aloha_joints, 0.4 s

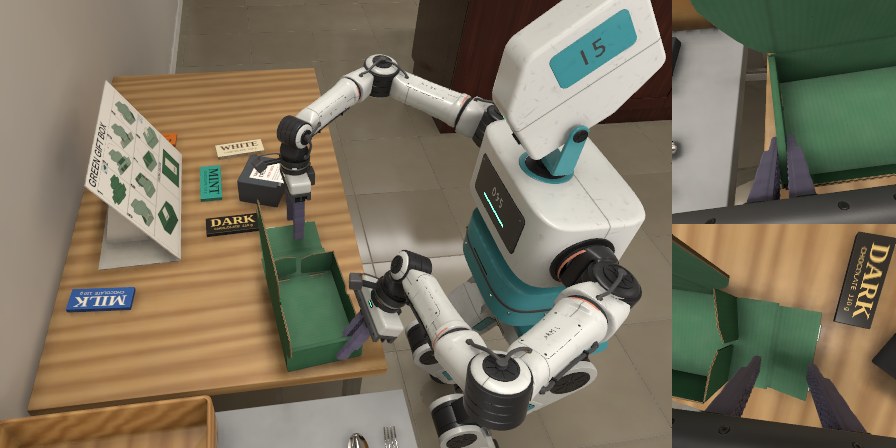R joints 100 43 -100 87 -79 82 37, 525 -220 71, 2 11 -99, 10 -99 -10, 66. L joints 99 34 -108 123 -119 79 -80, 468 123 33, 47 5 -88, 10 -100 0, 9. Torso joints 278. Base. Camera 623 711 1018, -15 -69 -71, -98 17 4
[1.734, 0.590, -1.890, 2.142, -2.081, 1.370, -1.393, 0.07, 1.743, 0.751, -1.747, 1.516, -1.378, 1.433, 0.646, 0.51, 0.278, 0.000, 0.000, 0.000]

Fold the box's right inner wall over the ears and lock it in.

[1.719, 0.587, -1.900, 2.135, -2.091, 1.359, -1.388, 0.00, 1.603, 0.915, -1.680, 1.546, -1.294, 1.234, 0.464, 0.51, 0.278, 0.000, 0.000, 0.000]
